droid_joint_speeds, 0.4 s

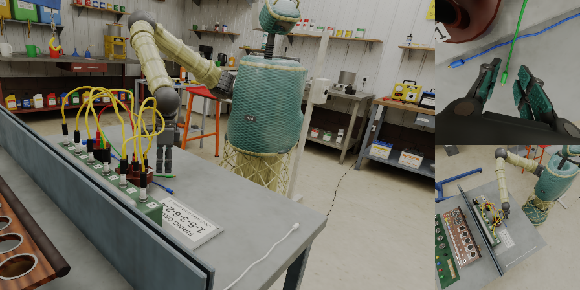R joints 126 29 44 104 -63 -60 108, 736 -130 49, 0 0 -100, -81 -59 0, 34. Torso joints 532. Base. Camera 1484 376 467, -87 -36 -34, -42 90 11

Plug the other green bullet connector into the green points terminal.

[-0.06, -0.02, -0.02, -0.02, -0.04, 0.05, -0.12, 0.71, 0.000, 0.000, 0.000, 0.000]
